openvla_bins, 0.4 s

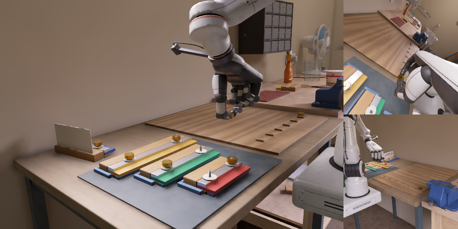R 170 12 823, 5 97 24, 67 -21 72, 8, tips 24 45 154, 25 84 157, 9 64 89, -14 61 80, -31 59 72. Camera 317, -4 -97 -24

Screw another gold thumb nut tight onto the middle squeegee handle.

104 133 113 122 29 105 0 128 128 128 128 128 128 128 128 128 128 128 128 128 128 128
